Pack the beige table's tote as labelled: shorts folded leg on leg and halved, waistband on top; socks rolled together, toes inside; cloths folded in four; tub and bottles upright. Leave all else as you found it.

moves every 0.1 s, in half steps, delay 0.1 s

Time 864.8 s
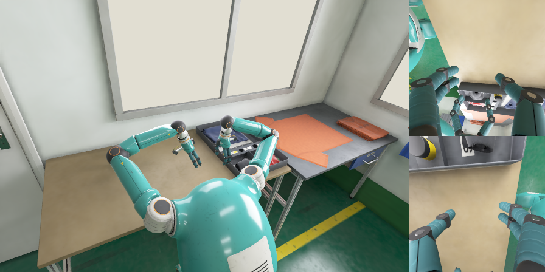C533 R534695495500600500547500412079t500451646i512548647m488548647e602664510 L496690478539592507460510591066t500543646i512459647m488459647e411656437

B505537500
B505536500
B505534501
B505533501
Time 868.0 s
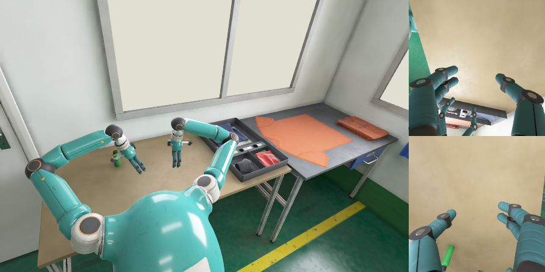C533 R472692485491600504520506402075t500453646i512545647m488545647e545662493 L427689461529594516432508573068t500543646i512458647m488458647e353653406

R462494526506522508500t500499500i500501500m500501500 L453498514498474507500t500501500i500498500m500498500
R462496526504524509500t500501500 L456500515498472507500t500501500m500499500
R464498526503524508500t500501500i500499500m500499500 L459500518499472506500
R464498526503524508500t500504500i500497500m500497500 L463500520499474506500
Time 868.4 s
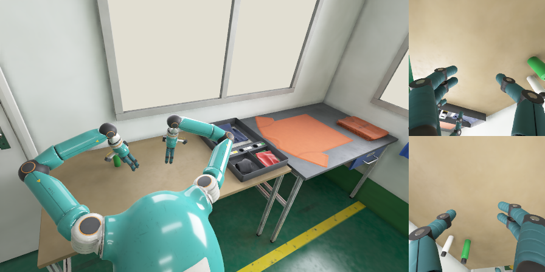C533 R463691492486599510499510401075t500453646i512546647m488546647e539663495 L416689465520596520417506555071t500544646i512456647m488457647e351652403

R462500526503524508500t500499500i500499500m500499500 L463500520498474504500
R459500525501522509500t500501500 L464502522500472503500
R459500525500522510500 L464502522500472503500
R461500524500524510500 L465504523500472503500
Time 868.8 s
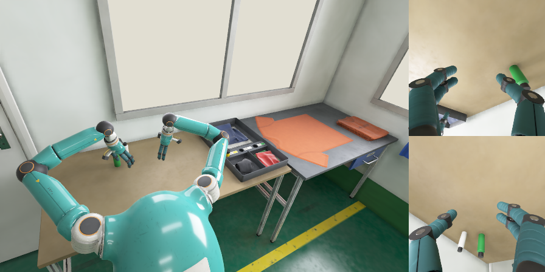C533 R455691497483598514483511402073t500454646i512544647m488544647e533664497 L408689469514596523408504539071t500544646i512456647m488457647e351651402

R461500524500524510500 L468504524501474502500
R458502523500524510500 L468504524501474502500
R456502525500522510500t500501500i500499500m500499500e475498503 L466506525500472503500
R456500525498522511500 L467508526500472503500
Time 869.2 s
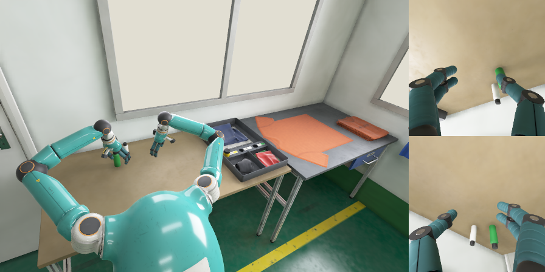C533 R446691503479596517465508407072t500455646i512544647m488544647e526664498 L401690474508596525402503519071t500544646i512456647m488457647e351651403

R457500522498524511500 L470508527500474503500
R455504520500524510500 L470510527500474503500
R455504523500522510500t500501500i500499500 L471508528501472502500
R455504523500522510500 L475508531501472502500
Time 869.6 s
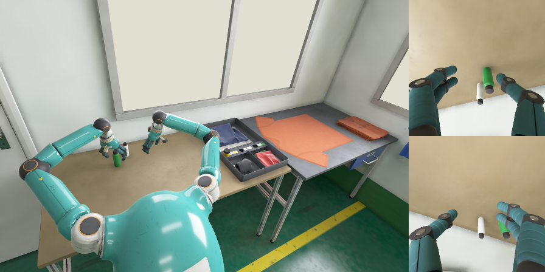C533 R436692508474595520448504415071t500455646i512544647m488544647e519665499 L394692480501597526400502498071t500544646i512456647m488457647e353651405

R455504520500522510500 L477510529501474504500
R466502515500516507500 L482508523500480503500
R480500510501510504500 L489506515501488502500
R491500504
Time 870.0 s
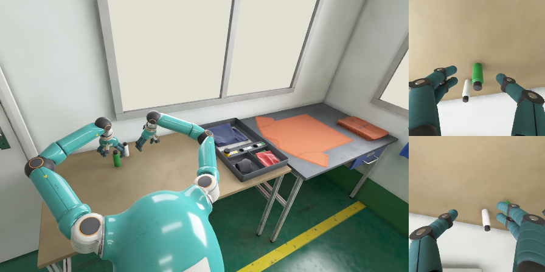C533 R428692512472593523437500423070t500456646i512543647m488544647e513666499 L389693486495597525402500481071t500544646i512456647m488457647e355652408

R497500500501502502500 L500500503500498500500
hold
hold
L499502508
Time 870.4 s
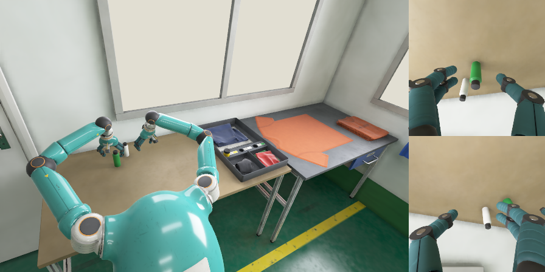C533 R427692512471593525435500424070t500456646i512543647m488544647e513666499 L389694487495597525402500479071t500544646i512456647m488457647e355652409

L497506520t500499500
L494512532t500496500i500503500m500503500
L491516539t500498500m500502500
L492520540t500496500i500504500m500504500
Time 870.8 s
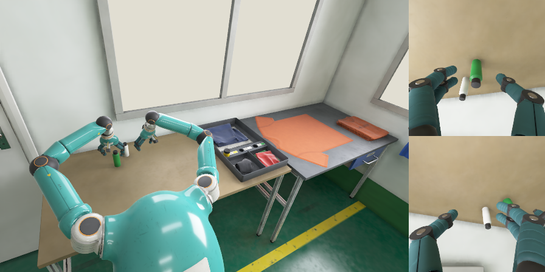C533 R427692512471593525435500424070t500456646i512543647m488544647e513666499 L388695492495597525402500479068t500543646i512457647m488457647e358653413

L493526538t500498500
L494532532t500496500i500502500m500503500
L494538526t500492499i500506499m500506499
L495542521t500498500i500502500m500502500e507516512
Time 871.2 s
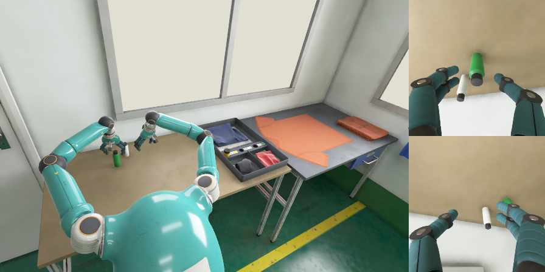C533 R427692512471593525435500424070t500456646i512543647m488544647e513666499 L386702500495597525402500479062t500539646i512460647m488461647e361657418

L496542515t500494499i500506499m500505499e503514508
L498532507500502500500t500502500i500500501m500500501
L500520503
Li500499500
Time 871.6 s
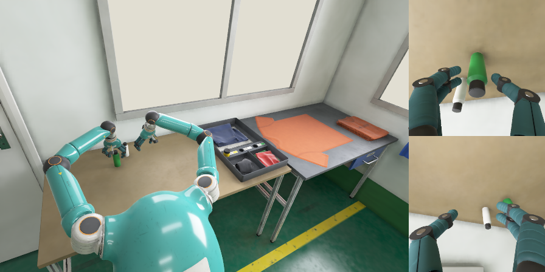C533 R427692512471593525436500424070t500456646i512543647m488544647e513666499 L386709503495597525402500480054t500535645i512464647m488464646e362660419

Lm500499500
L500500500
hold
Lt500497500i500503500m500504499
L497498500t500496500m500503500
L494498499t500497500m500503500
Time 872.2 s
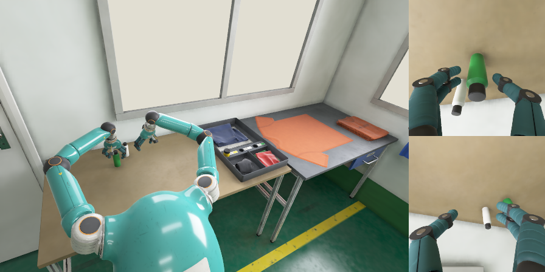C533 R427692512471593525435500424070t500456646i512543647m488544647e513666499 L386710503495597525402500480053t500536645i512465646m488465646e362660419

Lt500495500i500505500m500505500
Lt500497500i500502500m500503500
Lt500491499i500507499m500507499
Lt500498500i500502500m500502500
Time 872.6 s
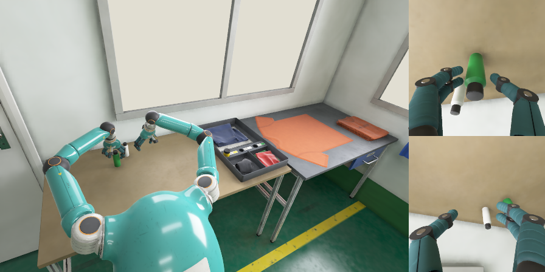C533 R427692512471593525435500424070t500456646i512543647m488544647e513666499 L385710503495597525402500480047t500532645i512468646m488468647e361660419

Lt500493499i500506499m500506499
Lt500500501i500502501m500502501
Lt500498500i500502500m500502500
Lt500499501i500502501m500502501
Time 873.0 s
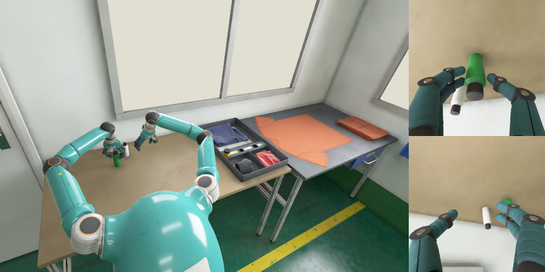C533 R427692512471593525435500424070t500456646i512543647m488544647e513666499 L385710503495597525402500480036t500526645i512473647m488473647e361660419

Lt500498500i500501500m500501500
Lt500493498i500505499m500506499
Lt500498500i500501500m500502500
Lt500494499i500505499m500506499
Lt500489497i500508498m500510497
Lt500487495i500510497m500512496
Lt500486495i500510497m500513496
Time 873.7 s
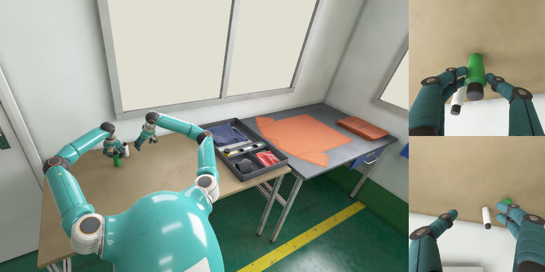C533 R427692512471593525435500424070t500456646i512543647m488544647e513666499 L385710503495597525402500480029t500522645i512478646m488476646e361660419

Lt500488496i500508498m500511497
Lt500491498i500506499m500509498
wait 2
L500490500t500490497
L500478500
L500464500
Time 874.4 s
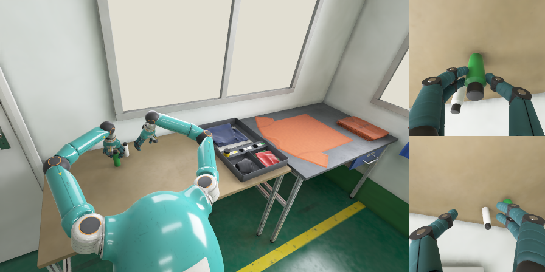C533 R427692512471593524435500424070t500456646i512543647m488544647e513666499 L385708503495597525402500480029t500523645i512478646m488475646e362659419

L500456497
L497456490t500489496i500507498m500511497
R498500501m500499500 L494458482t500487496i500508498m500512497
R489500505 L493462478t500486495i500510497m500513496
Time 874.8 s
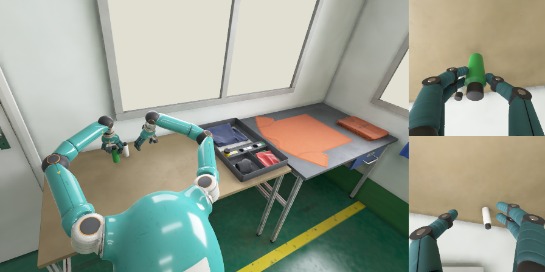C533 R427692513471593524435500424070t500456646i512543647m488543647e513666499 L384697500495597525402500480029t500522645i512478646m488475646e362655417

R477502509 L493464473
R462502513i500499500m500499500 L492466469
R453504517 L492468466
R450506519500500500500t500504500i500497500m500497500 L493472463500504500500
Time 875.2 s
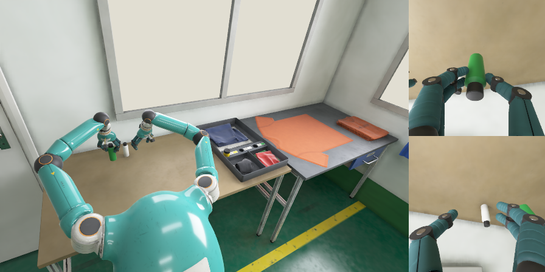C533 R419693515472593524436500424070t500456646i512543647m488543647e505666498 L383691494495597525402500480028t500522645i512478646m488476646e358651412

R451508521t500501500i500499500m500499500 L493476463500508500500
R451510521t500504500i500497500m500497500 L493478460500508500500
R453514520t500501500i500499500m500499500e457498489 L495478459500508500500
R453518520t500500499e456496487 L494480458499508498500
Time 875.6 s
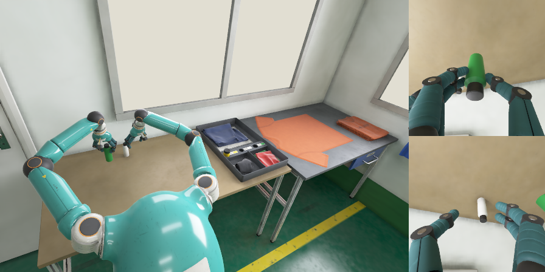C533 R409696520472593524436500424064t500459646i512541647m488541647e495666496 L381686485496596526401500486028t500522645i512478646m488476646e353649404

R454518521t500499500 L494482458499506498500
R455522523 L494484458498506501500
R458526523t500503500i500497500m500497500 L495486456498508501500
R464532522t500505500 L495490456500508500500e482492461
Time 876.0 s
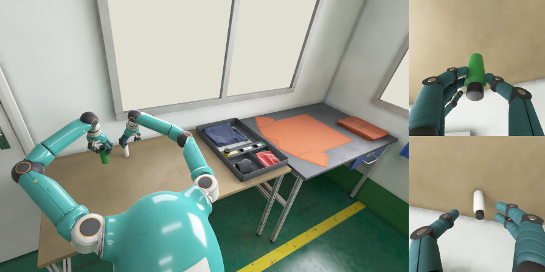C533 R398701526472593524436500424063t500459645i512540647m488540647e484667493 L380682474498597526400500492028t500522645i512478646m488476646e349648397

R470538520t500503500i500497500m500497500 L497492455499506498500e483492460
R475544516t500504500i500496500m500496500 L497492455499506498500
R481548514t500510499i500491499m500491499 L497494458500506500500
R485534511t500502500i500498500m500498500 L496496468
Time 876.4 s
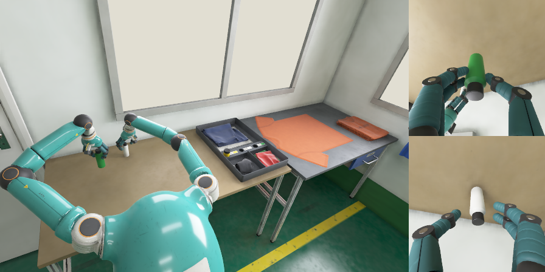C533 R393710529472593524436500424054t500464645i512536647m488536647e478671490 L379681466499597526400500496028t500522645i512478646m488476646e345648388

R492522506t500507499i500494499m500494499 L497500480
R497510502t500496500i500502500m500502500 L500500490
hold
R500500500498500501500t500496501
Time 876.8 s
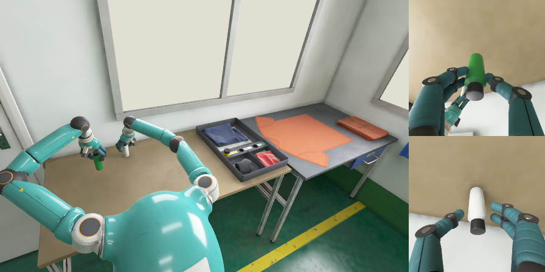C533 R392713530472593524436500423052t500465645i512534646m488534646e477673490 L379681463499597526400500496028t500522645i512478646m488476646e344648386

hold
Rt500503500i500497500m500497500 L500500500500502500500
R504498499i500497500m500497500
R508498497t500503500
